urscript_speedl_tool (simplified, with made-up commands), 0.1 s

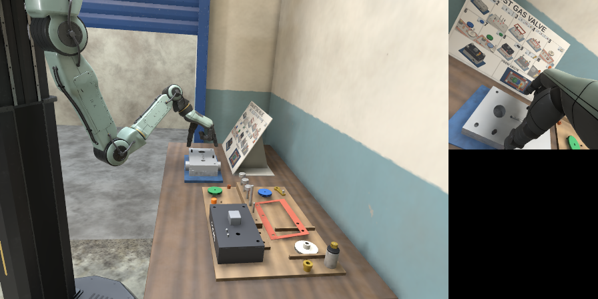R -68 423 1306, 6 100 7, 100 -6 5, 73, tips 20 -8 149, 20 115 151, 8 53 89, -13 49 80. Base. Camera 1343, 2 32 95, 100 -7 0

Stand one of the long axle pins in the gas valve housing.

speedl(in_tool([-0.113, -0.002, 0.059, 0.19, 0.92, 0.01]), a=5)
rq_move(119)
set_thumb([0.003, 0.033, -0.003])
set_index([-0.001, -0.016, 0.005])
set_middle([0.000, 0.000, 0.000])
set_ring([0.000, 0.000, 0.000])
set_base([0.000, 0.000, 0.00])
